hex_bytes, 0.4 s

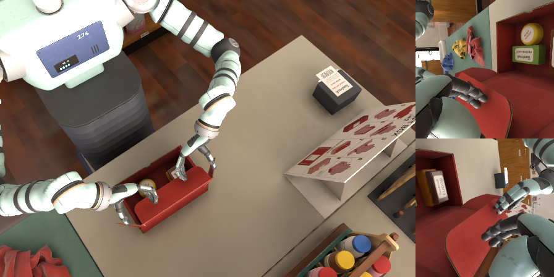R -163 880 231, 37 84 -41, 71 3 70, 70, tips 12 -3 104, 18 80 106, 3 81 105. L -16 896 344, 27 77 -58, 95 -11 29, 70, tips 12 2 105, 18 -80 106, 4 -81 105. Base. Camera 1123, 1 90 44, 100 -1 0

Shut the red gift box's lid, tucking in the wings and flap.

7AA7247F4783A15AEC20280080080080080080080080080086F8997998D184D731266800800800800800800800800800800800800
